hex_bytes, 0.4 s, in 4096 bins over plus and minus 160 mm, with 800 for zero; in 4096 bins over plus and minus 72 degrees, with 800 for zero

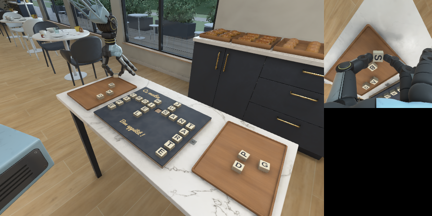R -286 416 956, 1 100 1, 100 -1 3, 27, tips 0 -26 175, 30 120 161, 0 24 178, -30 116 165. Camera 485, 1 58 81, 100 -1 0

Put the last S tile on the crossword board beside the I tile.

401B287947FF8026B9EC2800800800800800800800800800800800800
